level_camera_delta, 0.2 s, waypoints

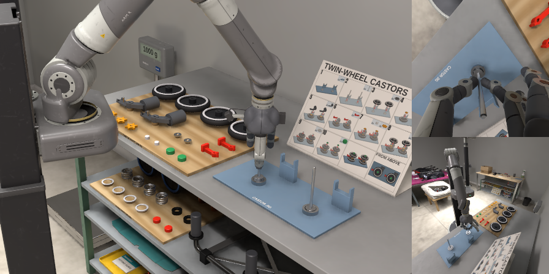R 157 821 1519, 0 100 7, 11 -7 99, 3, tips 0 -17 175, 30 95 176, 0 10 178, -30 95 176. Base. Camera 907, 0 44 90, 100 0 0

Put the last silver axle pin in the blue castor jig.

R500507500499500499497t500506498i500501499m500490495r500501499 B500500500
